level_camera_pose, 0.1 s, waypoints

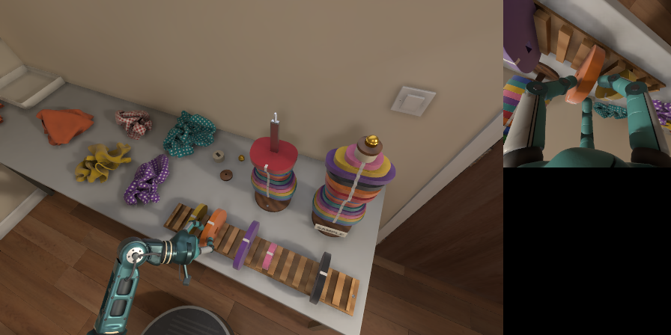R -210 786 275, 25 79 56, -90 -1 43, 39, tips 0 -27 153, 24 14 152, -25 14 152. Base. Camera 1692, -5 82 57, 100 6 0
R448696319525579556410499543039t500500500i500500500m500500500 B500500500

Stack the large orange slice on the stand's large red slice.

R447696319525579556409499542025t500507500i493496500m506497500
